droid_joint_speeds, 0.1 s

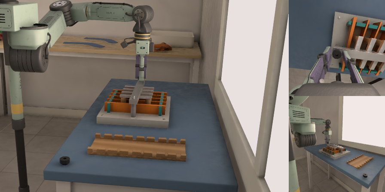R joints -94 109 81 112 -111 -91 -29, 589 248 115, 0 0 -100, 14 -99 0, 34. Torso joints 602. Base. Camera 728 -1208 468, -8 95 -29, 99 9 4

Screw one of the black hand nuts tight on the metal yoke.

[0.05, -0.06, -0.01, 0.04, 0.11, -0.05, -1.91, 0.90, 0.006, 0.000, 0.000, 0.00]
